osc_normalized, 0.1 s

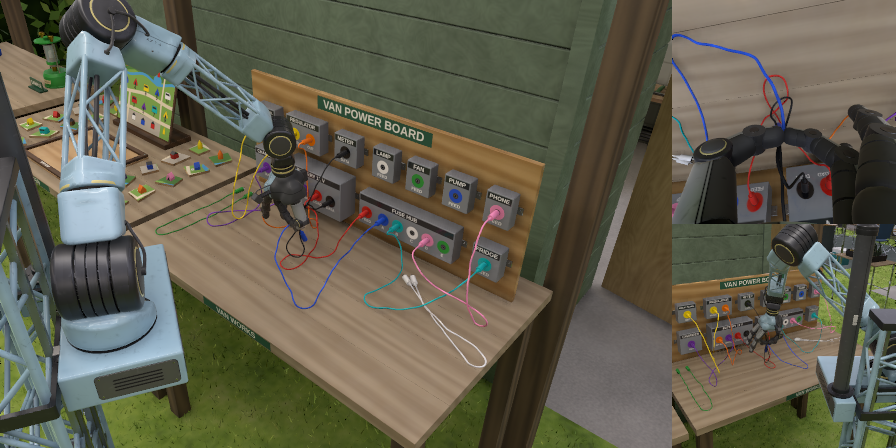R 517 405 122, 12 9 -99, -29 96 5, 0, tips 0 -11 159, 30 93 177, 0 8 162, -30 92 177. Base. Camera 178 -888 985, 29 79 -54, 94 -34 1

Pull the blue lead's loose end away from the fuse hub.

[0.000, 0.000, 0.000, 0.000, 0.000, 0.000, 0.99, 0.000, 0.000, 0.000, 0.000, 0.000, 0.000, 0.000, 0.000, 0.000, 0.000, 0.000, 0.000, 0.000, 0.000, 0.000]
